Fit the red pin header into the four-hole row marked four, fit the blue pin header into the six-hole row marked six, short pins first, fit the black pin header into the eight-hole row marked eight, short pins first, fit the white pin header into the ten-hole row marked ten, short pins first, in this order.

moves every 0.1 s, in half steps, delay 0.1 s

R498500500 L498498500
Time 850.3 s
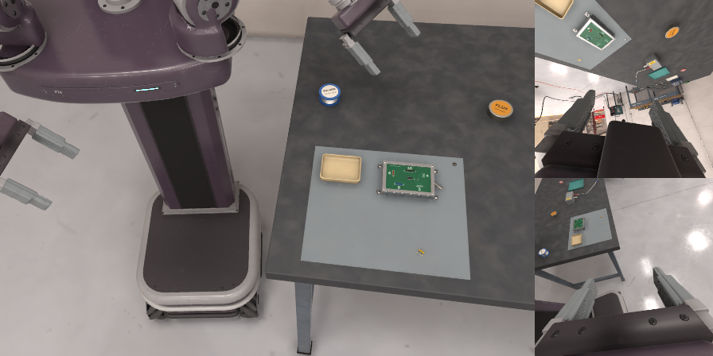C556 R403675371573566483476500403094e363570402 L550677440564565458574465558094e497573456

R498504500 L498502500
R498514500e500514500 L498514500e500516500
R500528500e500530502 L500528500e498530498
R500540500e500540500 L500540500e502540500
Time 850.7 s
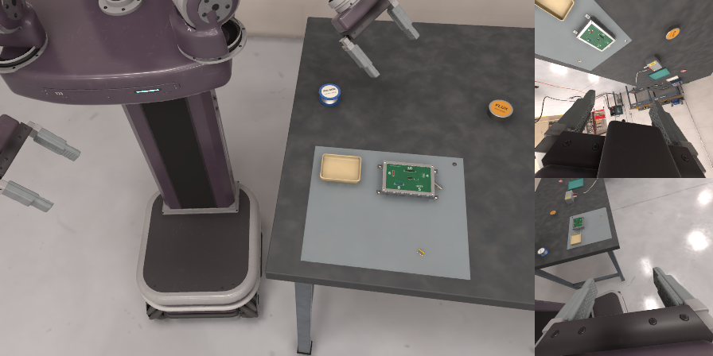C556 R403678371573566483476500403094e363574402 L550681440564565458574465558094e497576457

R498550498e499548492 L498548498e508548503
R498548498e499548494 L498548498e505548503
R498544500e500544500 L498544500e500546500
R498542500e500544500 L498542500e500544500
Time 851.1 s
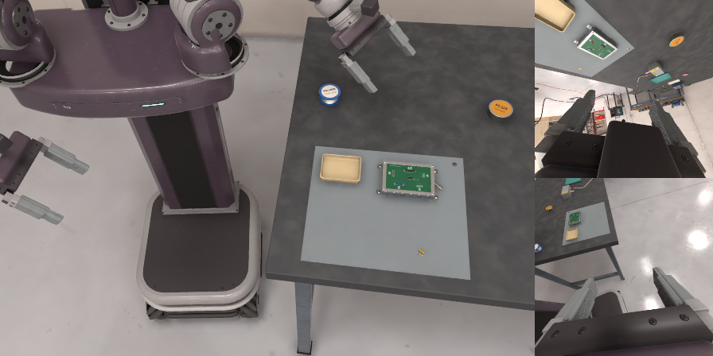C556 R403689371573566483476500403094e363585401 L550691440564565458574465558094e498587457

R498542500e500544500 L498540500e500542500
R500542500e500542500 L498540500e500542500
R500540500e500542500 L500540500e500542500
R498540500e500540502 L500538500e500540498
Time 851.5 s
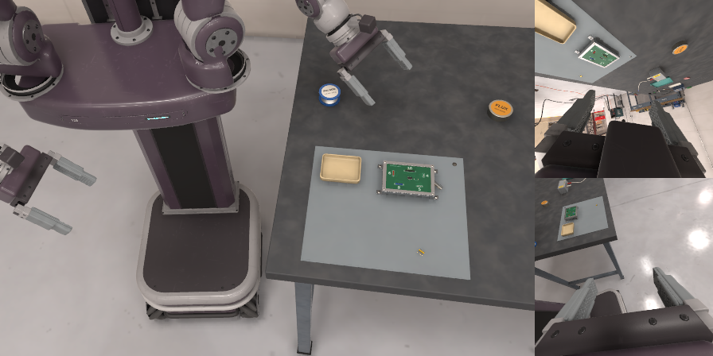C556 R403699371573566483476500403094e363594401 L550701440564565458574465558094e499596457

R498536500e501538506 L498536500e495538497
R498526500e502530512 L498526500e489530493
R498512500e501516508 L498510500
hold
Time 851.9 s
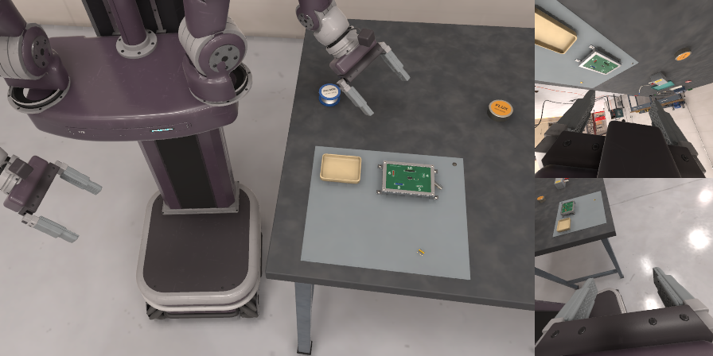C556 R403704371573566483476500403094e363601403 L550707440564565458574465558094e497603456

hold
hold
hold
L500500498513512494460
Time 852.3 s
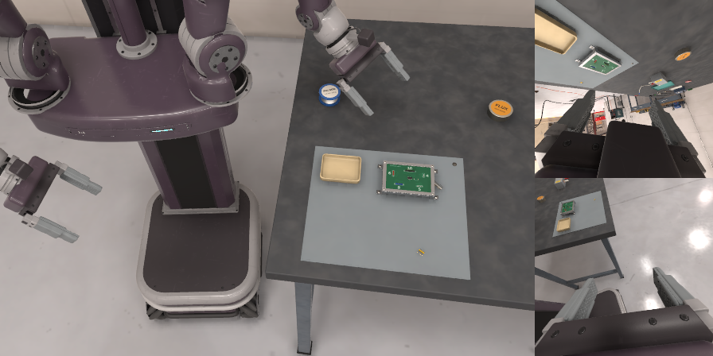C556 R403705371573566483476500403094e363600403 L550707440564565458574465558094e497603456

L501502494531526490460
L503508490542538486460
L503512481550548485460
L508520471558556484467
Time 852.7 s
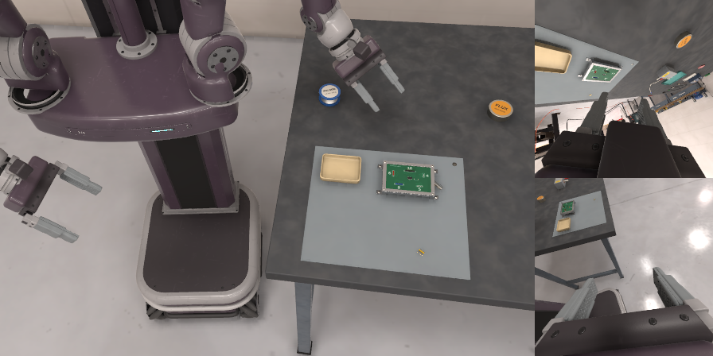C556 R403705371573566483476500403094e363600403 L551709437559571462580444521023e496602452

L513530462564564481500
L514536456564570483500
L515542451565570487500
L515548449563572489500
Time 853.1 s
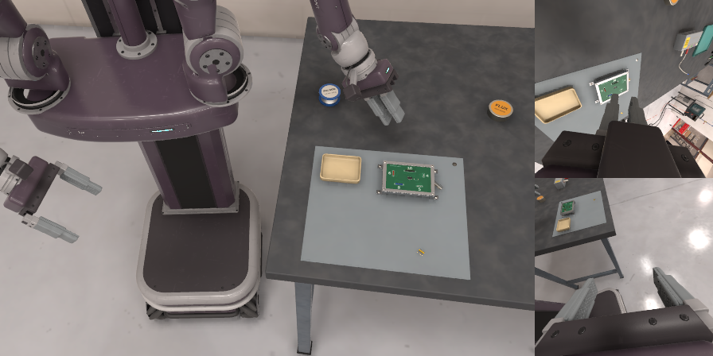C556 R403705371573566482476500403094e363600403 L555717427551581471565441452019e497607442

L513550450562574493500
L512550456560574496500
L511550464556572498500
L509546475549566503500
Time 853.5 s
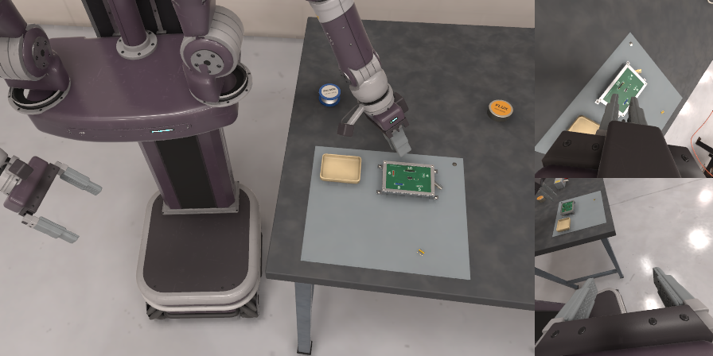C556 R402705371573566483476500403094e363600403 L558729417541590484521474406019e500617432

L506538483541556504500
L503528492531544504500
L500518498521532503500
L498508500510516503500
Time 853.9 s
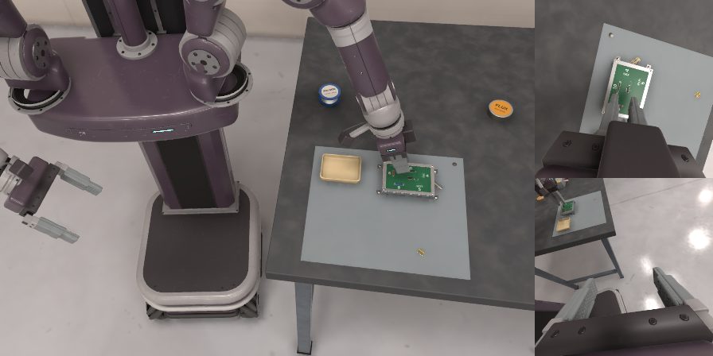C556 R403705371573566483476500403094e363601403 L559736415534594494486499401019e507621427

L498502500
hold
hold
hold
hold
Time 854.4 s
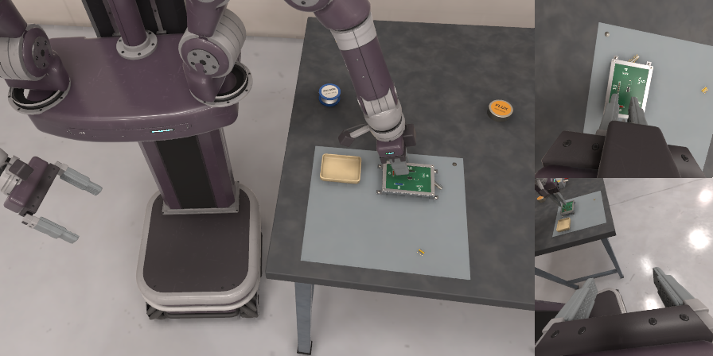C556 R403705371573566483476500403094e363601402 L559737414534594495485500401019e508621426

L498496502
hold
hold
L498498500
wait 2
L496510501
L494520503
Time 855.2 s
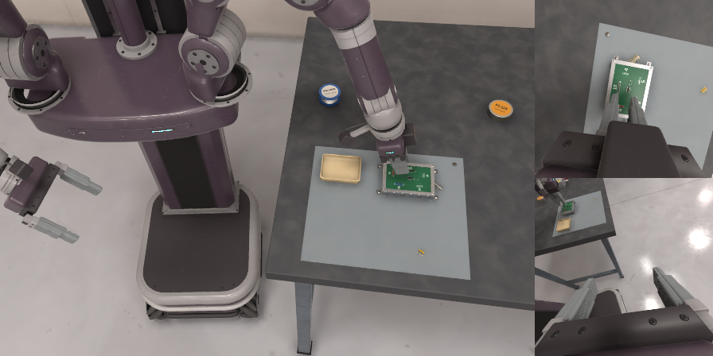C556 R403705371573566483476500403094e363601402 L559737415534594495485500401019e508622426

L494524503
L494522503
L496514501
L498506500
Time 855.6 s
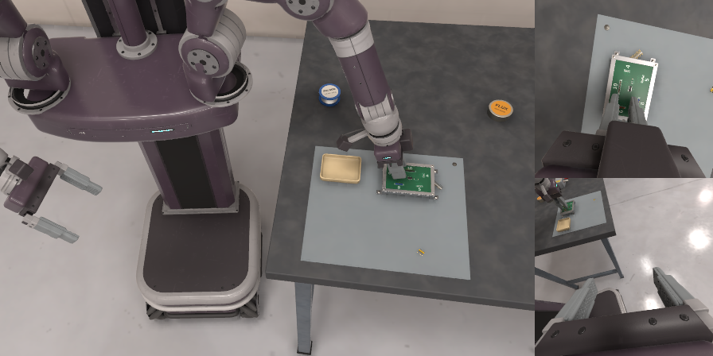C556 R403705371573566483476500403094e363600403 L558742415533594495485500401019e507627427

hold
hold
hold
L498498502500500500496
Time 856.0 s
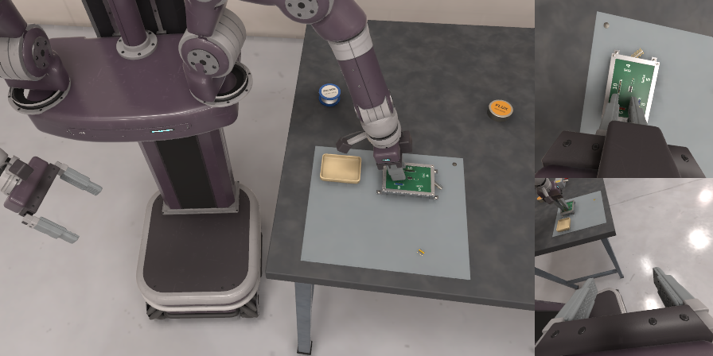C556 R403705371573566483476500403094e363601402 L558743415534594495485500401019e507627427

hold
L498498500500500500496
hold
L498498500500500500497
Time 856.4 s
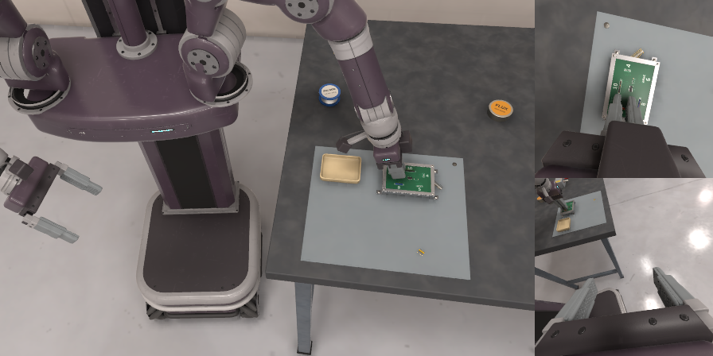C556 R403705371573566483476500403094e363601402 L558743415533594495485500401011e507627427

hold
hold
L498498500500500498497
hold
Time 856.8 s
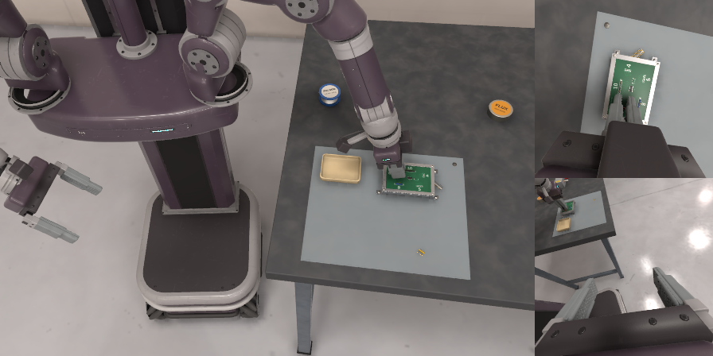C556 R403705371573566483476500403094e363601402 L558743415534594495485500401009e506627427

hold
hold
L498492500500500500495
L500484500
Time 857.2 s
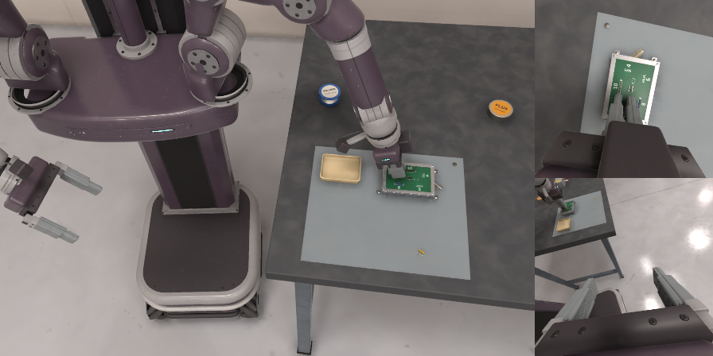C556 R403705371573566483476500403094e363601402 L558742415534594495485500401009e506627427

L512476498
L528472496
L546480496
L558492494
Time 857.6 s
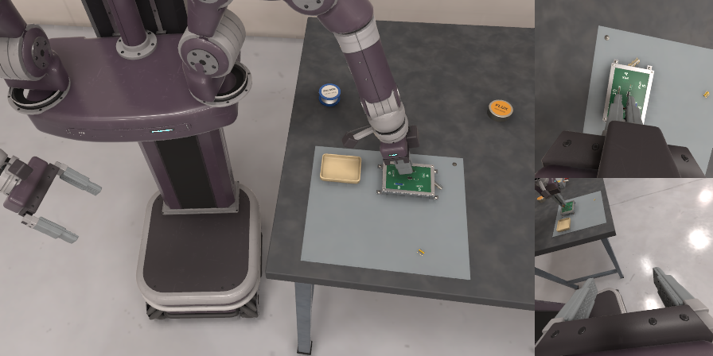C556 R402705371573566483476500403094e363601402 L564737414534594495485500401009e513622426

L554504494
L544508496
L528510498
L514510500
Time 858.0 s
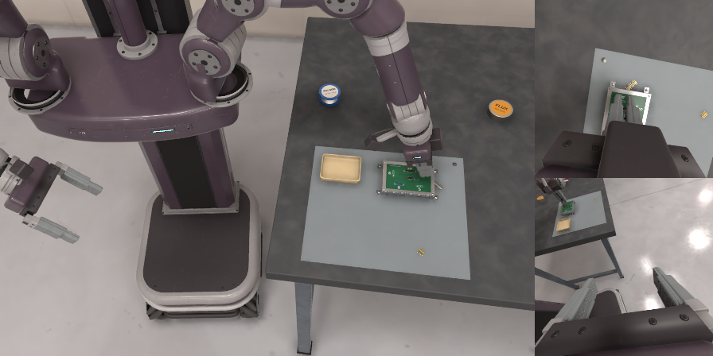C556 R403705371573566483476500403094e363601402 L573740413533594495485500401009e522624424

L506504499
hold
hold
hold
L498500502
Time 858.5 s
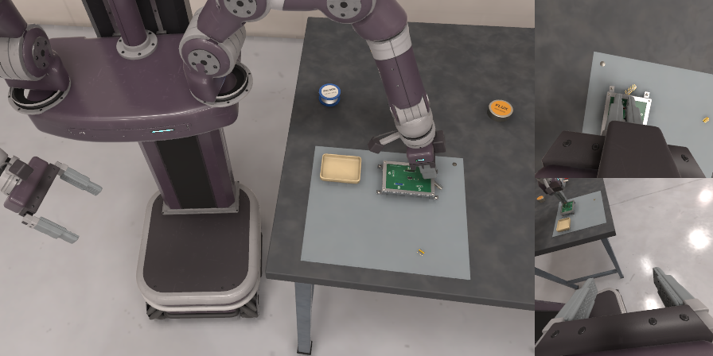C556 R403705371573566483476500403094e363601402 L574741413534594495485500401009e522625424

L498502502
L500502502
L498504500
L498502500
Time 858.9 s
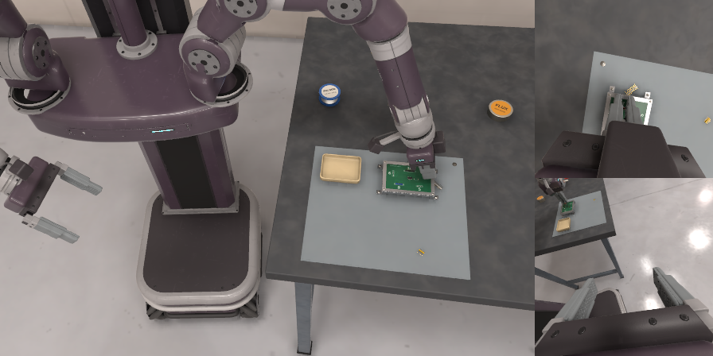C556 R403705371573566483476500403094e363601402 L574742413534594495485500401009e522627424

L498502500
hold
hold
hold
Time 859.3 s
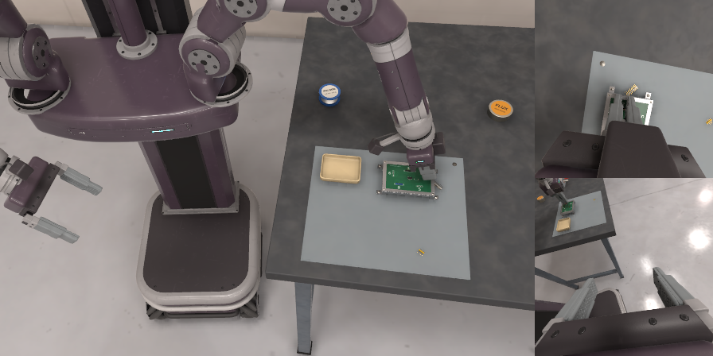C556 R403705371573566483476500403094e363601402 L574743413534594495485500401009e522627424

hold
hold
hold
hold
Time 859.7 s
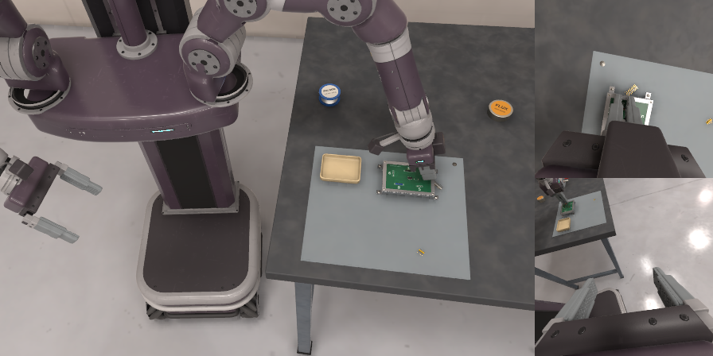C556 R403705371573566483476500403094e363601402 L574743413534594495485500401009e522627424

L498500500
L498502500
hold
hold
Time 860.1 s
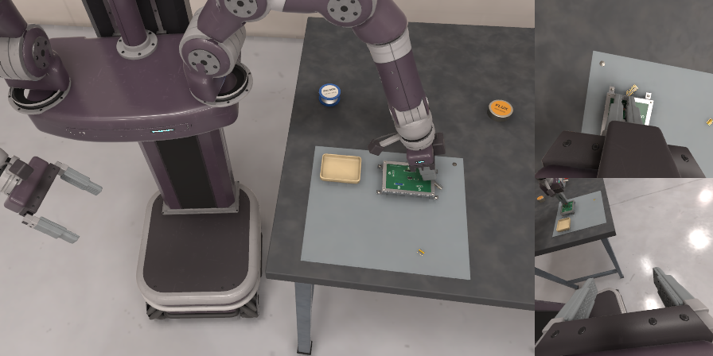C556 R403705371573566483476500403094e363601402 L574743413534594495485500401009e522627424

L498500500500500500511
hold
L498498500
hold
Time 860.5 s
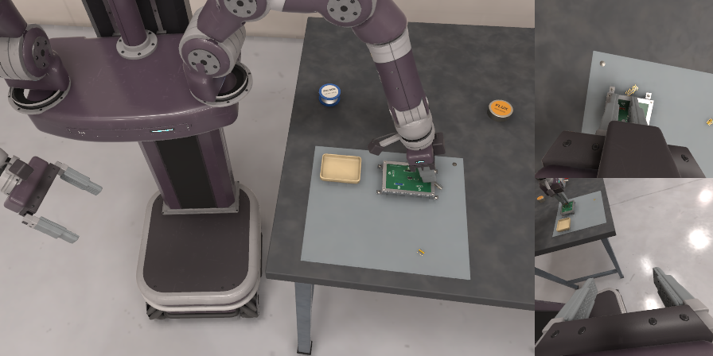C556 R403705371573566483476500403094e363601402 L574743413534594495485500401020e523627424

L498494500
L498488500
L498480500500510498500
L496476499501530496500
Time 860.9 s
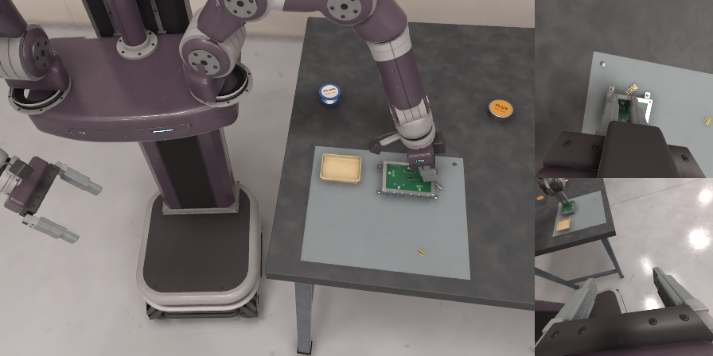C556 R403705371573566483476500403094e363601402 L574741413534594494482501402020e522625425

L489472495501548494500
L479470493501562494500
L468472488501576496504
L455480482504588497500
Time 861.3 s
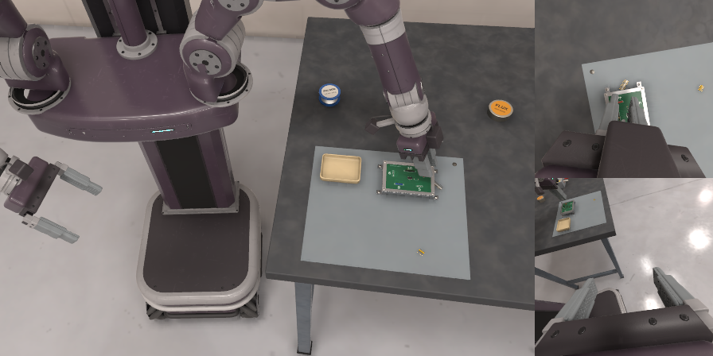C556 R403705371573566483476500403094e363601402 L570735411533592480439504421024e519620429

L446492477504594501500
L446502477507594505500
L455514480509586509500
Re500500502 L466522487511574509500e538512484
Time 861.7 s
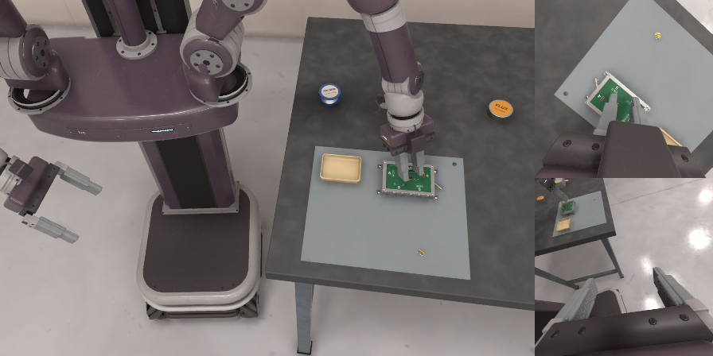C556 R403705371573566483476500403094e363601402 L559735406511594469402504479024e522619430

L479524493511560509500
L490522497509544507500
L494514499505526503500
L498502500502510502500
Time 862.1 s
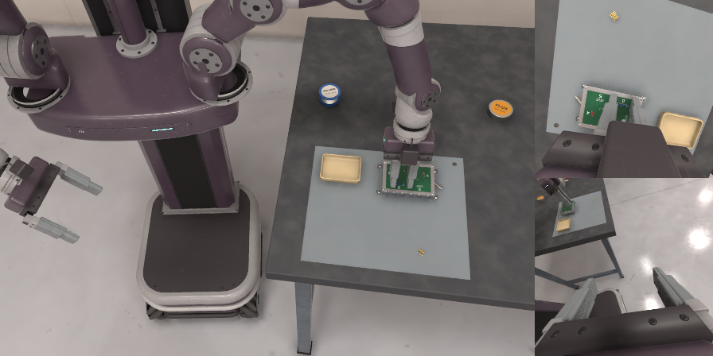C556 R403705371573566483476500403094e363601403 L557740405496596474401500514024e527622427

hold
L498498500
hold
L498504500
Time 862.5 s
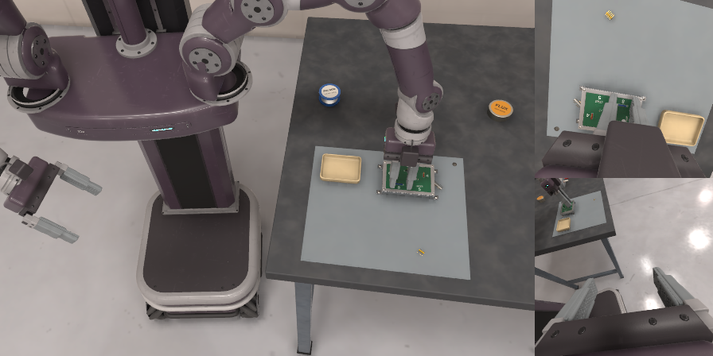C556 R403705371573566483476500403094e363601403 L556740405495597475401499515024e528623426

L498512500500500498500
L498516500
L498510500
L498502500
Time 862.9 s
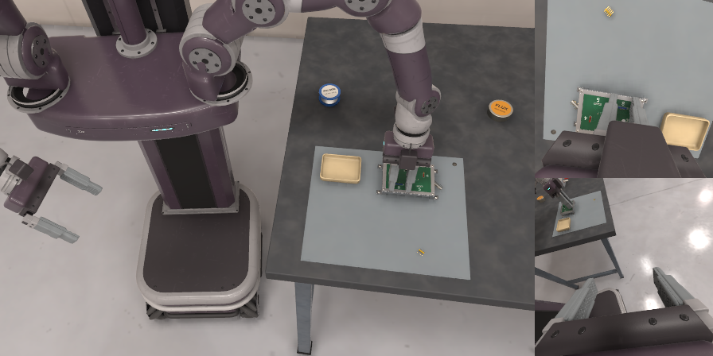C556 R403705371573566483476500403094e363601403 L556743405496597475401500515024e528625426

hold
L498498502
L498498502498500500496
hold
hold
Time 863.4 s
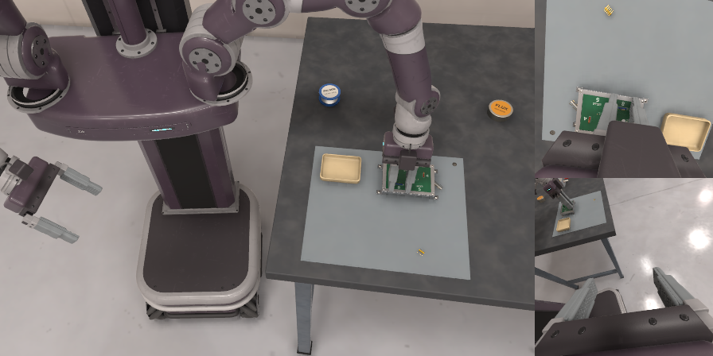C556 R403705371573566483476500403094e363601403 L556743405496596474401500515020e529625427

L498498500500500498496
hold
L498498500500500500496
hold
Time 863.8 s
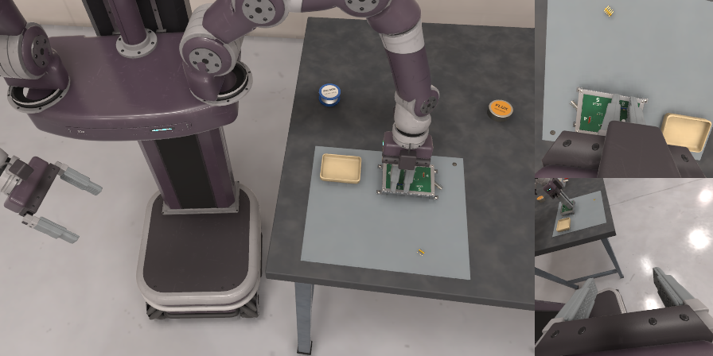C556 R403705371573566483476500403094e363601403 L556743405496596474401500515015e528625426

hold
hold
L498498500500500500496
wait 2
L498492500500500500490
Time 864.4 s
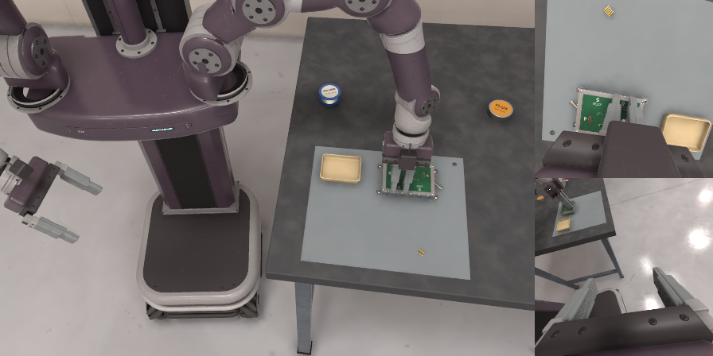C556 R403705371573566483476500403094e363601403 L556743405496596474401500515015e528625426

L498484500500498500500
L500480502500488500500
L501478504500474498500
L501478506500460500500
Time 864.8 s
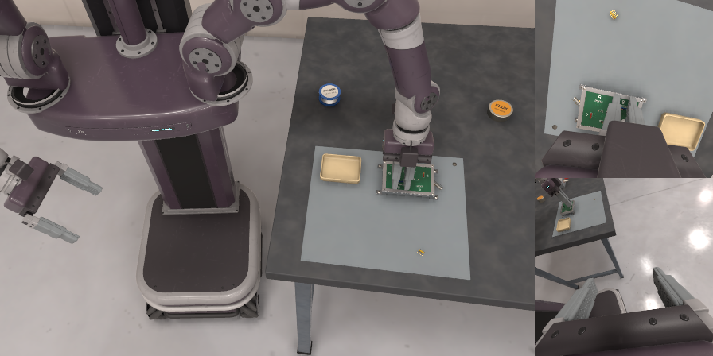C556 R403705371573566483476500403094e363601403 L557740405499596474400500505014e526622427

L501480508500448500500
L501484510500442500500
L500486514500442500500
L500490516500442502500
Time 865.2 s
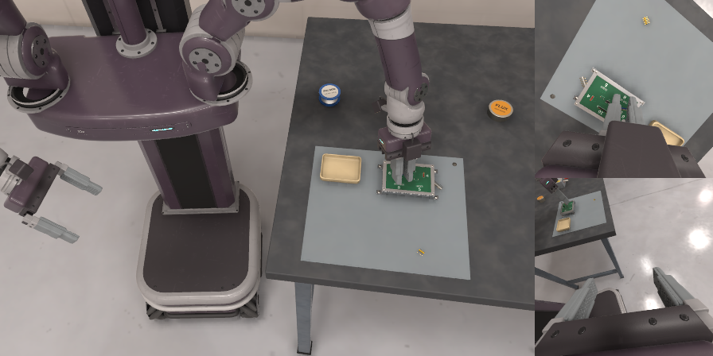C556 R403705371573566483476500403094e363601403 L557736408510596475407500462014e523617428

L501494518500440502500
L499500518500440500500
L499504518500440500500
L498506516500440500500
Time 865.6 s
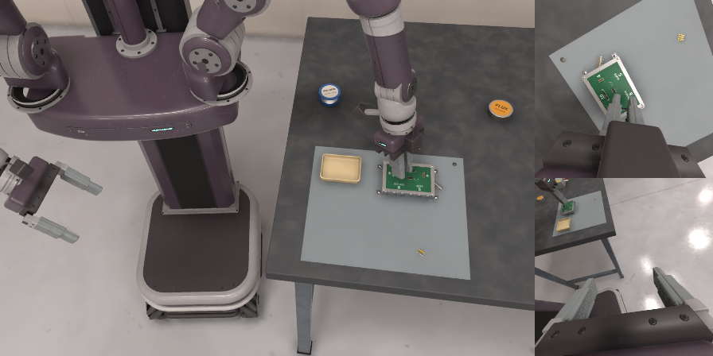C556 R403705371573567483476500403094e363601403 L558736411519597482435499424014e520616428

L498510516500440500500
L498514514500442500500
L498516512502448500500
L497514508502462500500
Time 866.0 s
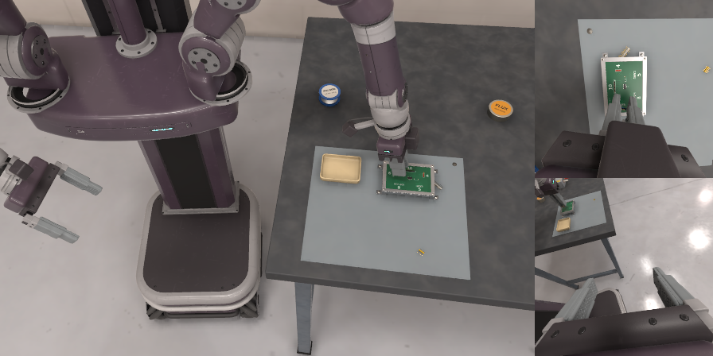C556 R403705371573566483476500403094e363601403 L558740415525597492474499403014e518619425

L499512504502476500500
L498506502500488498500
hold
L498496502500500500500
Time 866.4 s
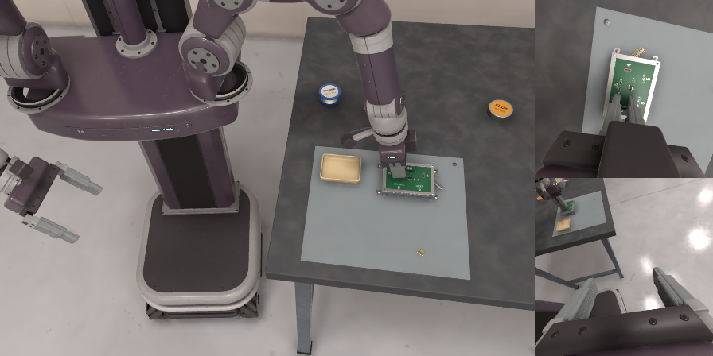C556 R403705371573567483476500403094e363601403 L558742415526596496485499401014e517622425

hold
hold
L498500500
L500502498
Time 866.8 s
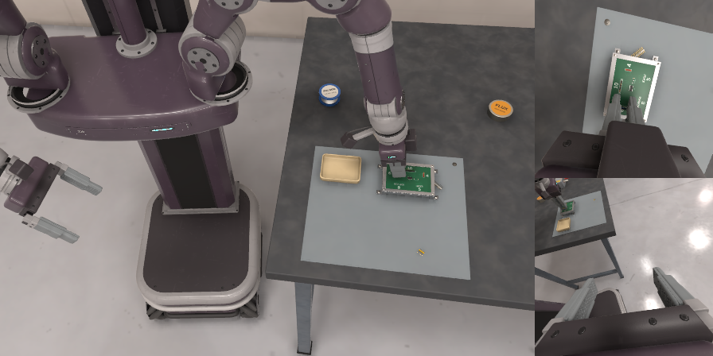C556 R403705371573566483476500403094e363601403 L558742415525597496485500401014e517621425

L500502500
L498502500
L498504500
hold
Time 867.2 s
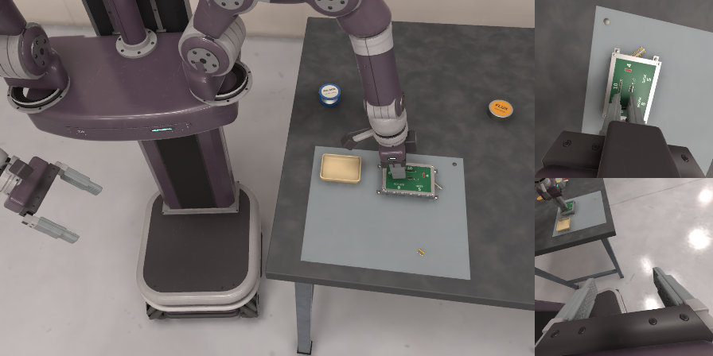C556 R403705371573566483476500403094e363601403 L558743415526597496485500401014e518623424

hold
hold
L498502500
hold
L498502500
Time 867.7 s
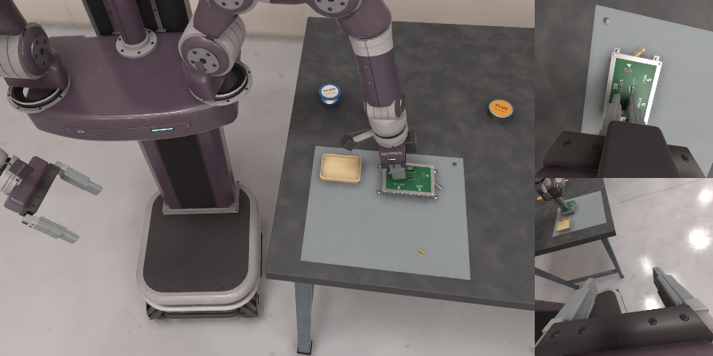C556 R403705371573566483476500403094e363601403 L558743415526597496485500401014e517623424

hold
hold
L498500500500500500511
L498498500
L500492500
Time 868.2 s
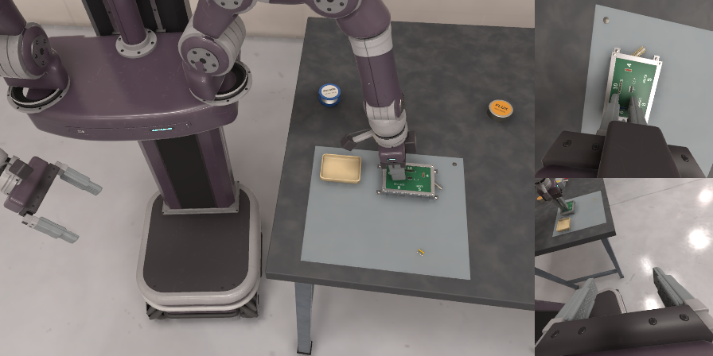C556 R403705371573566483476500403094e363601403 L558743415526597496485500401025e517623424

L500484500500504498500
L498478500498520500500
L498476500498538502500
L504474501500554500500
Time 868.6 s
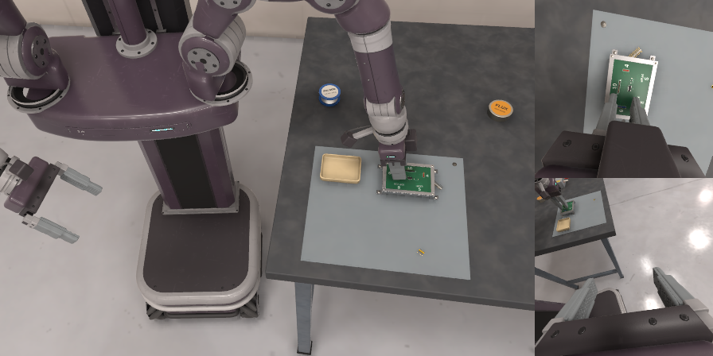C556 R403705371573566483476500403094e363601403 L558740415525597492474499403025e518619426

L508472499500568500504
L510476497500580500500
L514484498502590498500
L516494498502592498500
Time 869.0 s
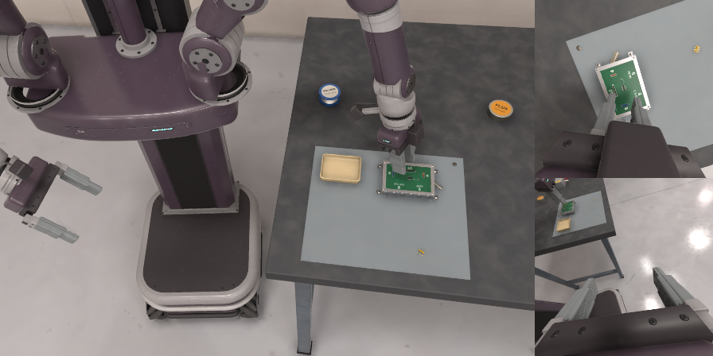C556 R403705371573566483476500403094e363601403 L560735414518596481427500432029e522616431

L514504496500590500500
L510514499500580500500
L506520499500568500500
L502520500500552500500
